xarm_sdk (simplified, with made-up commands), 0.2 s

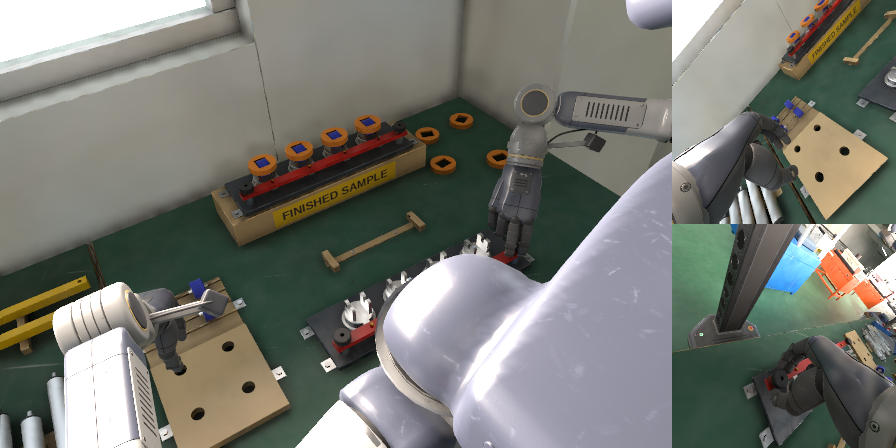R 369 -196 63, 0 0 -100, -61 79 0, 33, tips 15 22 124, 24 71 125, 6 71 125, -10 41 65, -21 39 58. L 423 402 153, 0 0 -100, -96 28 0, 33, tips 16 -23 124, 23 -71 125, 6 -71 125, -10 -40 66, -21 -39 60. Base. Camera -83 385 760, 66 -33 -68, -51 -86 -8
right.set_servo_cartesian([368.9, -196.4, 62.9, 179.7, 0.0, -142.2])
right.set_gripper_position(295)
right.move_thumb(14.7, 22.5, 123.9)
right.move_index(24.0, 70.7, 125.0)
right.move_middle(5.8, 71.0, 125.4)
right.move_ring(-9.7, 40.5, 65.5)
right.move_little(-21.2, 39.2, 58.3)
left.set_servo_cartesian([423.1, 401.5, 152.6, -179.7, 0.1, -106.1])
left.set_gripper_position(295)
left.move_thumb(15.5, -22.7, 124.4)
left.move_index(23.3, -71.2, 125.4)
left.move_middle(5.7, -70.8, 124.9)
left.move_ring(-9.5, -40.4, 65.6)
left.move_little(-21.4, -39.2, 59.8)
base.move(0.0, 0.0, 0.0)

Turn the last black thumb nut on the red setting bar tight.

right.set_servo_cartesian([369.3, -194.5, 63.4, 179.7, -0.1, -136.2])
right.move_thumb(14.9, 22.3, 123.9)
right.move_index(23.9, 70.4, 125.0)
right.move_middle(5.7, 70.2, 125.4)
right.move_ring(-9.7, 40.6, 65.6)
right.move_little(-21.3, 39.3, 59.5)
left.set_servo_cartesian([423.3, 401.8, 152.4, -179.7, 0.1, -106.1])
left.set_gripper_position(296)
left.move_thumb(15.8, -22.7, 124.5)
left.move_index(23.3, -71.3, 125.4)
left.move_middle(5.5, -70.3, 125.0)
left.move_ring(-9.5, -40.5, 64.8)
left.move_little(-21.6, -39.4, 59.3)
base.move(-0.2, 0.1, 0.0)
